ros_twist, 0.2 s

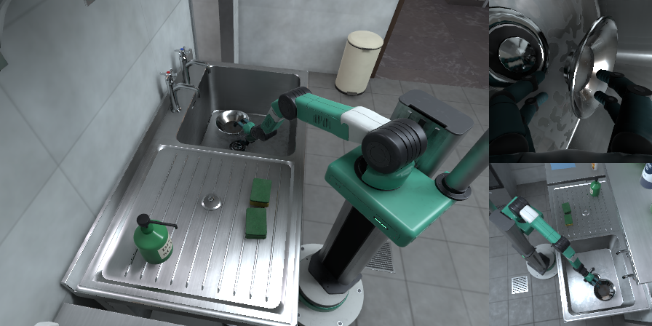R 29 -721 46, 0 -78 -63, 0 -63 78, 73, tips 19 -44 146, 18 45 146, -18 45 146, -18 -45 146. Camera 691 207 1139, -38 -52 -76, -81 58 1

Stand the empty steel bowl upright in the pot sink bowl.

twist: {linear: {x: 0.004, y: -0.002, z: 0.006}, angular: {x: 0.00, y: 0.00, z: 0.00}}
gripper: {position: 0.076}
thumb: {thumb_x: 0.000, thumb_y: 0.000, thumb_z: 0.000}
index: {index_x: 0.000, index_y: 0.000, index_z: 0.000}
middle: {middle_x: 0.000, middle_y: 0.000, middle_z: 0.000}
ring: {ring_x: 0.000, ring_y: 0.000, ring_z: 0.000}
